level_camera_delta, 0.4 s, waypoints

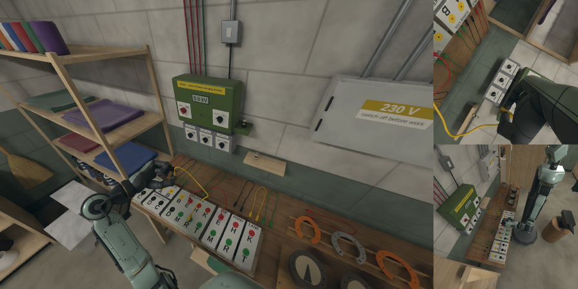R -162 464 393, 96 17 21, -21 0 98, 0, tips 24 42 129, 25 67 131, 8 54 76, -13 52 67. Base. Head -62 38. Camera 839, 0 62 79, 100 0 0

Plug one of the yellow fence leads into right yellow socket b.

R498612597501473498500t503525483i506475481m500500501r500500500 B500500500
